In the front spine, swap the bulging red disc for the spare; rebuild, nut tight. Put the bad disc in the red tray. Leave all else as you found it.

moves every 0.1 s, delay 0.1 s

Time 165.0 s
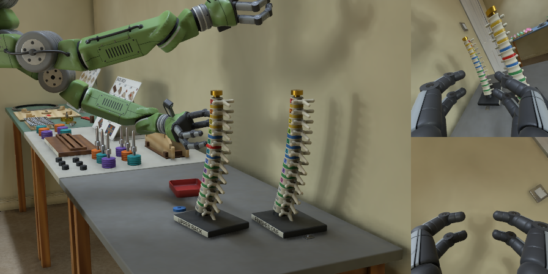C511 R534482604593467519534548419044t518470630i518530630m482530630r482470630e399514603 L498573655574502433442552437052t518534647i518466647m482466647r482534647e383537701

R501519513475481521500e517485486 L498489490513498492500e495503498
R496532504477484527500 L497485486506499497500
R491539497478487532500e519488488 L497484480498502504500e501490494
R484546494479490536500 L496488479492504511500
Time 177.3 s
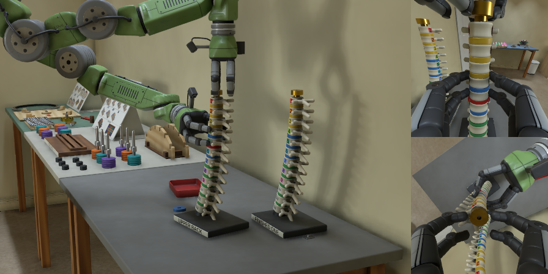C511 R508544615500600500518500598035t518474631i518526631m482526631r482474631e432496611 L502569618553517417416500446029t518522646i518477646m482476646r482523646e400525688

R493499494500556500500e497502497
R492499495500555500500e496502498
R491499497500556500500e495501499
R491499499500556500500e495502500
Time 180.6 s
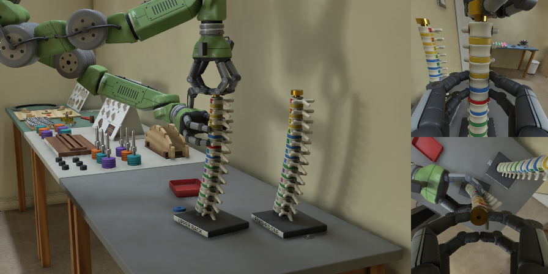C511 R502544612500600500589500455022t518480630i518519631m482507626r482493626e427502609 L502569618553517417416500446029t518522646i518477646m482476646r482523646e400525688

R506499501500444500500t500502499i500494498m500505502r500495502e510499500
R506499503499443500500t500501499i500495498m500504502r500496502e510500501
R506499505499443499500m500503501r500497501e509502502
R504499506500443499500i500496499m500503501r500497501e508500503 Le504495499
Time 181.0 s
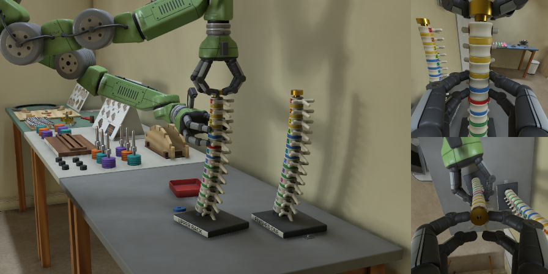C511 R505544612500600500593500538024t518480631i518519631m482512629r482488629e431501610 L502569618553517417416500446029t518522646i518477646m482476646r482523646e400526688

R503499507500443500500
R502499508500443500500t500503499i500493497m500498499r500502499
R500500509500443500500t500506498i500489495m500494497r500506497e504502504
R498499509500443499500t500507497i500487494m500492496r500508496e501499504
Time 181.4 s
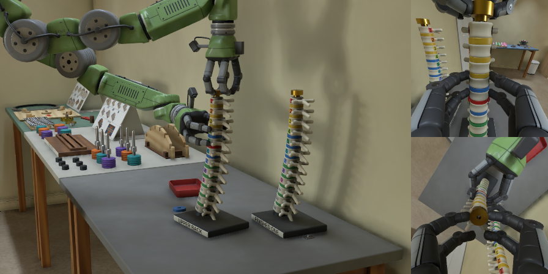C511 R508544614500600500532500595024t518479630i518519631m482514629r482485630e433502611 L502569618553517417416500446029t518522646i518477646m482476646r482523646e400525688

R497499508500444499500e500500504
R495499508499444499500m500498499r500502499e500501504
R493499507499443500500t500504498i500490496m500502501r500498501e498501504
R492499506500443500500t500503499i500492497m500504502r500496502e496500503
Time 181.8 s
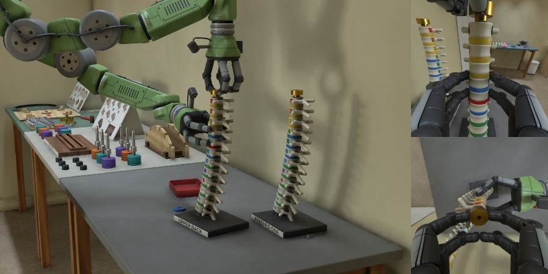C511 R508544618500600500449500586022t518480630i518519631m482507626r482492626e433502613 L502569618553517417416500446029t518522646i518477646m482476646r482523646e401524687

R491499505500443500500t500502499i500494498m500505503r500495503e495499502 Le502503501
R491499503500443500500i500495498m500505502r500495502e494499501
R490499501500443500500t500501500m500504502r500496502e494500500
R490500500500443500500i500496498e493500499 Lt500486495m500523491
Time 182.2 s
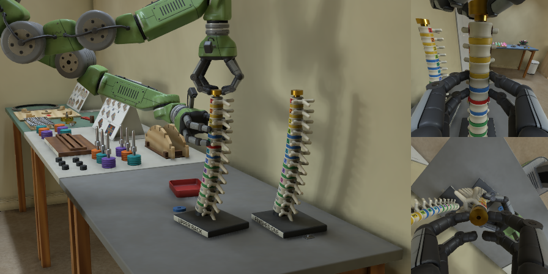C511 R504543620500600500402500518024t518480631i518519631m482512629r482488629e430502613 L502569618553517417416500446029t518522646i518477646m482476646r482523646e401525687

R491499498500444500500i500495498e495504499
R491499497500444500500t500504499i500492497m500497499r500503499
R493499496500450500500t500507497i500489495m500494497r500506497
R496499498500471500500t500508496i500487494m500492496r500508496
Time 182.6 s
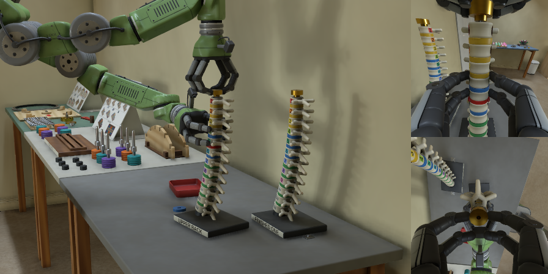C511 R501543619500600500422500438024t518479631i518519631m482514630r482486630e427504613 L502569618553517417416500446029t519522646i518477646m482476646r482523646e401524687

Rt500506497i500488495m500496498r500504498
Rt500505498i500490496m500499500r500501500
Rt500503499i500492497m500504502r500496502
Rt500502499i500495498m500502501r500498501
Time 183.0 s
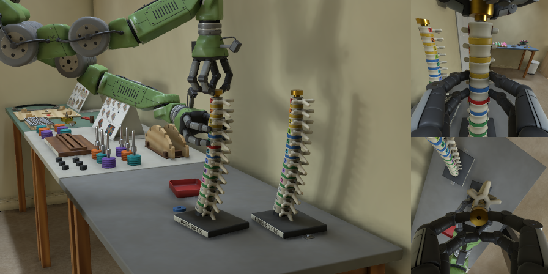C511 R500543618500600500440500420023t518480631i518519631m482508627r482492627e427506613 L502569618553517417416500446029t519522646i518477646m482476646r482523646e401524687

Rt500501500i500498500m500500499r500500499
R499499502500506500500t500500499i500501500
R502499504500528500500t500499499m500500499r500500499
R505500505500548500500t500498499i500501499m500501500r500499500
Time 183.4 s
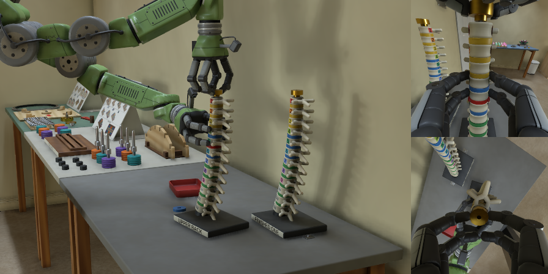C511 R500543619500600500437500422025t518479631i518520632m482509627r482491627e427505613 L502569618553517417416500446029t519522646i518477646m482476646r482523646e401524687

R506499504500555500500t500497500i500502499m500503500r500497500
R506498503500556500500t500494500i500506499m500510501r500490501
R506499502500556500500i500507499m500514503r500487503
R507499500500556500500t500498500i500504500m500512503r500488503
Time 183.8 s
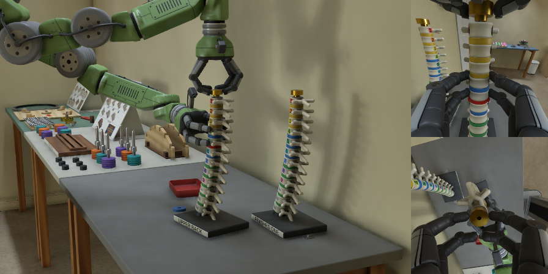C511 R503544620500600500401500489031t518476631i518523631m482512627r482487627e428499613 L502569618553517417416500446029t519522646i518477646m482476646r482523646e401524687

R506499498500556500500t500501500i500501500m500508503e508494499
R505498496500556500500i500498500r500496501e508501498
R504499494500556499500m500502501r500498501e507501498
R503499493500557500500i500499500e505498497
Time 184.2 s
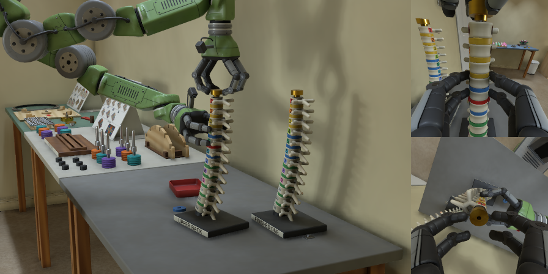C511 R507543619500600500426500567037t518474630i518527631m482524630r482476630e431496613 L502569618553517417416500446029t519522646i518477646m482476646r482523646e400525688

R501499493500556500500m500501500r500499501e504499497
R499499493500556500500e503500497
R497499493500556500500e501500497
R496499493500557500500e500500497
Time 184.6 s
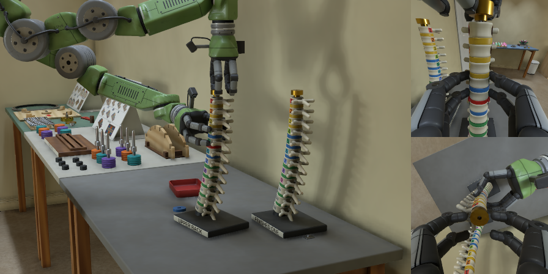C511 R508543616500600500502500600036t518474630i518526631m482525631r482475631e432496611 L502569618553517417416500446029t519522646i518477646m482476646r482523646e400525688

R494499493500557500500e498501497
R493499494500556500500e497501497
R492499496500556500500e496502498
R491499498500556500500e495503499
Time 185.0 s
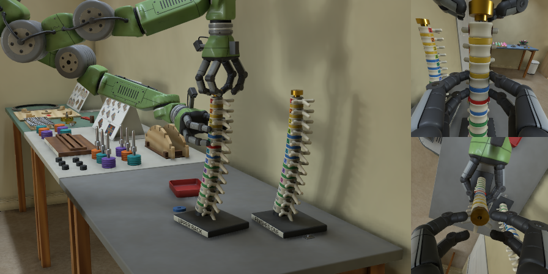C511 R506543612500600500577500564036t518474630i518526631m482526631r482475631e430496610 L502569618553517417416500446029t519522646i518477646m482476646r482523646e400525688

R490499499500556500500e495502500
R490499501500557500500e495502500
R490499503500557500500e495502501
R491499504500557500500e495501502
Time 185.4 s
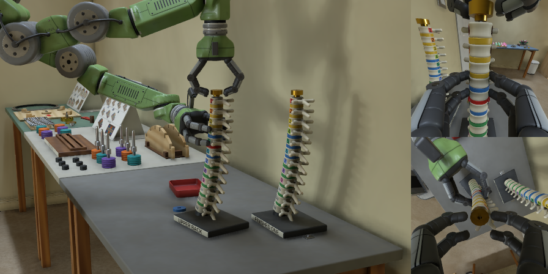C511 R503543611500600500599500485036t518474630i518526631m482526631r482475631e427498609 L502569618553517417416500446029t519522646i518477646m482476646r482523646e401524687

R492499506500556500500e496500502
R493499507500556501500e498501503
R494499508500556500500e499501503
R496499508500549500500e499500503
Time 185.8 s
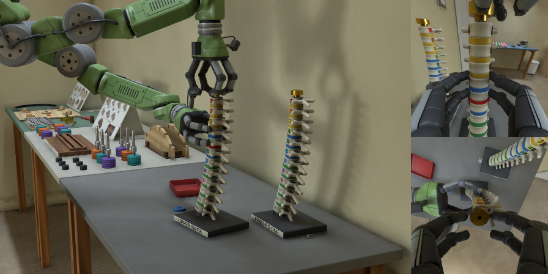C511 R500543613500600500553500415036t518474630i518526631m482526631r482475631e424498610 L502569618553517417416500446029t519522646i518477646m482476646r482523646e401524687

R497499505500529500500
hold
hold
R499499501500500500500t500501500i500499500m500499500r500501500
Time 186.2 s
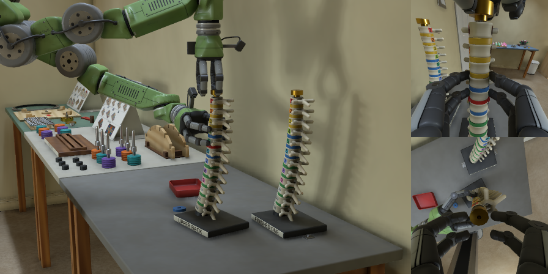C511 R499543615500600500510500400036t518474630i518526631m482526631r482475631e424498611 L502569618553517417416500446029t519522646i518477646m482476646r482523646e401524687

Rt500505500i500495500m500495500r500505500
Rt500505500
Rt500504500i500495500m500495500r500505500
Rt500502500i500495500m500495500r500505500
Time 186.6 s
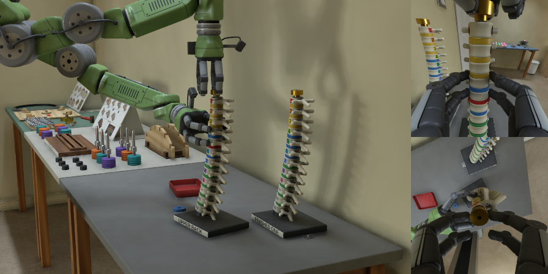C511 R499544615500600500509500400027t519479630i518522631m482522631r482479631e424498611 L502569618553517417416500446029t519522646i518477646m482476646r482523646e401524687

Rt500502500i500495500m500495500r500504500
Rt500499499i500497498m500497498r500503498
R498499500500496500500t500502498i500493496m500495497r500505497
R499499497500476500500t500505496i500490494m500493495r500508495
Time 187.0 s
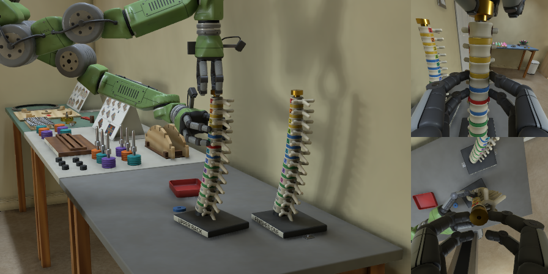C511 R499543615500600500510500401025t518479630i518520631m482517630r482483630e424498611 L502569618553517417416500446029t519522646i518477646m482476646r482523646e401524687

R501499495500455500500m500494497
R502499494500445500500t500507498i500488496m500493498r500507498
R503498495500444499500i500488496
R505498496500443499500t500507498
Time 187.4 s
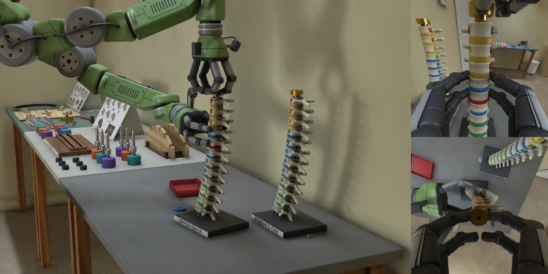C511 R501544613500600500569500428023t519480630i518519630m482509626r482491626e425500610 L502569618553517417416500446029t519522646i518477646m482476646r482523646e401524687

R506499497500443500500e510501498
R506499499500443500500t500505498i500490496m500502502r500499501e510497499
R506499501500443500500t500503499i500492497m500504503r500497503e510499500
R506499503500443500500i500493498m500505503r500495503e510499501
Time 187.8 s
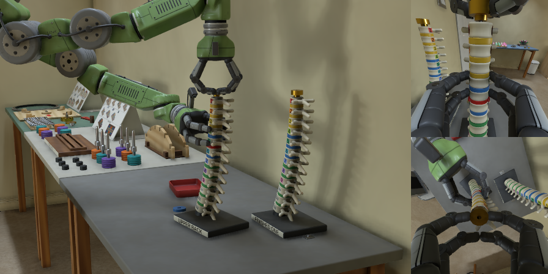C511 R504543611500600500600500505023t519481630i518519631m482508627r482492626e429501609 L502569618553517417416500446029t519522646i518477646m482476646r482523646e401524687

R506499504500443500500t500502499i500494498m500505502r500495502
R505499506500443499500t500501499i500495498r500496501
R503499507500443499500m500503501r500497501e506502504
R502499508499443499500t500501500i500496498e505498504
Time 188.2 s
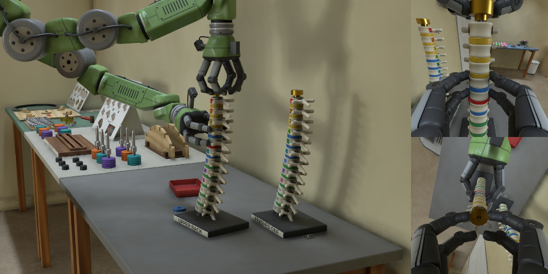C511 R507543613500600501561500579024t519480630i518519631m482513629r482487629e432502610 L502569618553517417416500446029t519522646i518477646m482476646r482523646e400525688

R500500508499443499500t500503499i500494497m500501500r500501500e504499504
R498499509500443500500t500505498i500491496m500496498r500504498e502500504
R497499509500443500500t500507497i500488494m500493496r500507496e502501503
R495499508500443500500t500507497i500487494m500493497e500501504
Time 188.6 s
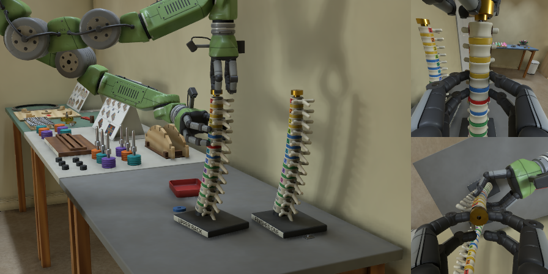C511 R508543617500600500480500598023t519480630i518519631m482513629r482488629e433501612 L502569618553517417416500446029t519522646i518477646m482476646r482523646e401525687

R493499507500443499500r500504498e498500503
R492499506500443499500t500505498i500489495m500499500r500500501e496501503
R491499505500444500500t500504499i500491497m500503502r500497502e496500502
R490499503500443500500t500503499i500493497m500504502r500496502e495500501
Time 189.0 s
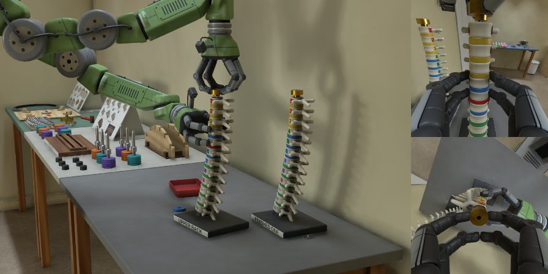C511 R506543620500600500413500549023t519480631i518519631m482508626r482492627e432502613 L502569618553517417416500446029t519522646i518477646m482476646r482523646e401524687

R490499501500443500500t500502499i500494498m500505502r500495502e494501501
R490499500500443500500i500495498m500504502e494501500
R491499498500443500500t500502499m500503501r500497501e495504499
R491499496500443500500t500501499i500496498m500503501r500498501e497509498
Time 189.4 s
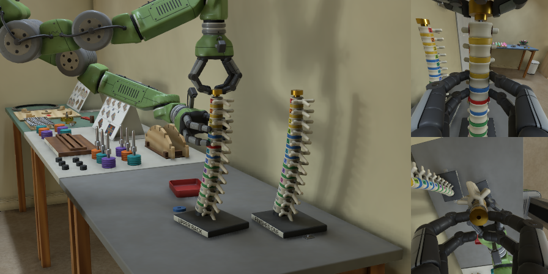C511 R502543620500600500406500466024t519480631i518519631m482513629r482488629e428502613 L502569618553517417416500446029t519522646i518477646m482476646r482523646e401523687

R492499496500447500500e499510498
R495499498500467500500t500504498i500493497m500498499r500502499
Rt500507497i500490495m500494497r500505497
R499499501t500508497i500487494m500492496r500507496
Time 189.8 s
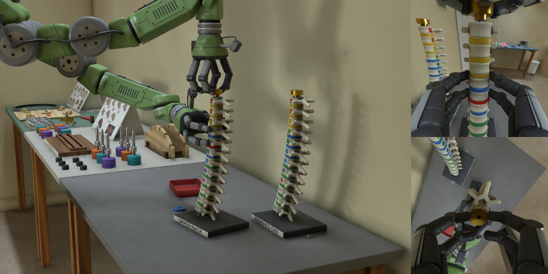C511 R500543618500600500443500418024t519479630i518519631m482514629r482487629e427506612 L502569618553517417416500446029t519522646i518477646m482476646r482523646e401524687

R499499501500500500500
Rt500508497i500486494m500496499r500504499
Rt500505498i500490496m500499500r500501500
Rt500502499i500497499m500501500r500499500
R499499501500504500500t500499500i500501500m500502500r500498500
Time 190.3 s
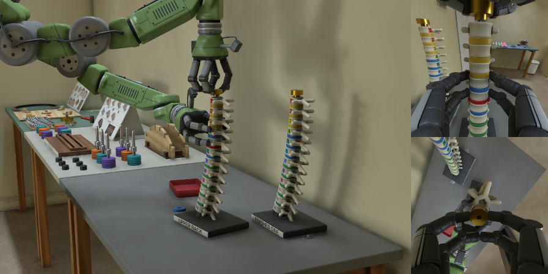C511 R500543618500600500443500418022t519480631i518519631m482507626r482493626e427506612 L502569618553517417416500446029t519522646i518477646m482476646r482523646e401524687

R501499503500524500500m500503500r500497500
R504499505500545500500t500498499i500502499m500503500r500497500
R506499505500554500500t500498499m500503500r500497500
R506498504500556500500t500495499i500505499m500508501r500492501
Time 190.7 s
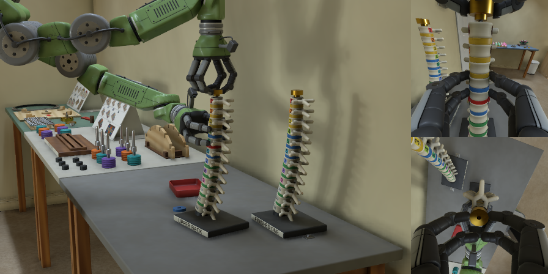C511 R501543619500600500418500443027t519478631i518521631m482510626r482490626e427503613 L502569618553517417416500446029t519522646i518477646m482476646r482523646e401524687

R506499502500557500500t500495500i500507500m500513503r500487503
R507499500500556500500t500498500i500505500m500512503r500488503
R506499498500556500500t500500501i500501500m500508503r500491503
R506498497499556500500m500504502e507493499
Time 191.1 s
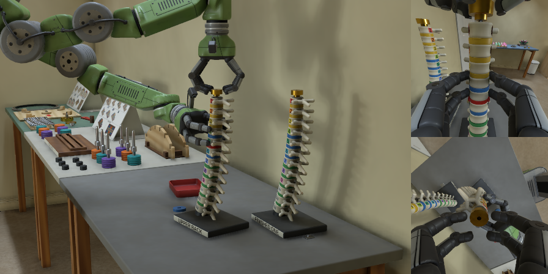C511 R505543620500600500403499524038t519473630i518527630m482521628r482479628e429497613 L502569618553517417416500446029t519522646i518477646m482476646r482523646e401524687

R505499495499556500500m500502501e507500498
R503499494500557499500e506500497
R501499493500557499500m500501500e504499496
R500499493500557500500e503500496
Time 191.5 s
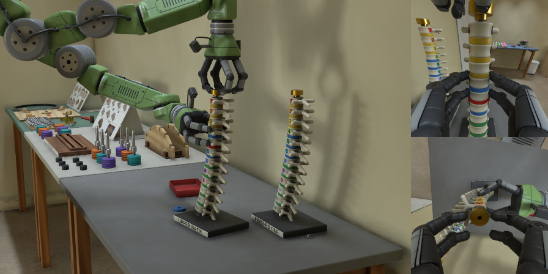C511 R508543618500600500455500589036t519474631i518526630m482525630r482475630e431495612 L502569618553517417416500446029t519522646i518477646m482476646r482523646e401525687

R498499493500556500500e502501496
R496499493500556500500e500500496
R494499493500556500500e499501496
R493499494500557500500e498501497
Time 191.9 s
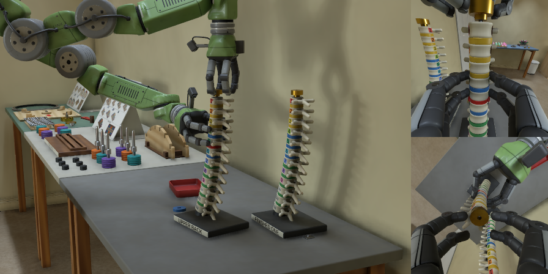C511 R508543614500600500537500593036t519474631i518526630m482525630r482475630e431495611 L502569618553517417416500446029t519522646i518477646m482476646r482523646e401525688

R492499495500557500500e496501498
R491499497500556500500e496503498
R490499499500556500500e495503499
R490499501500557500500e495502500
